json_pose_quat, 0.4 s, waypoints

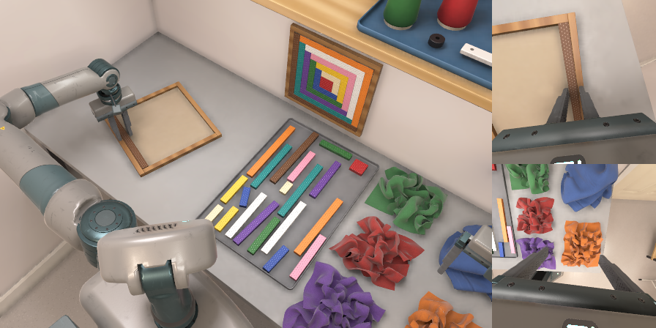R 520 -333 282, 0 0 -100, 0 -100 0, 128. L 367 714 28, 0 0 -100, -98 21 0, 27. Camera -31 -240 1172, 42 41 -81, 70 -72 -1
{"right": {"position": [0.520, -0.333, 0.282], "rotation": [0.001, 1.000, 0.000, -0.001], "gripper": 0.128}, "left": {"position": [0.367, 0.714, 0.028], "rotation": [0.002, 0.629, -0.778, 0.000], "gripper": 0.027}}

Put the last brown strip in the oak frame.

{"right": {"rotation": [0.001, 1.000, 0.005, -0.001]}, "left": {"position": [0.377, 0.703, 0.058], "rotation": [0.001, 0.626, -0.780, 0.004]}}
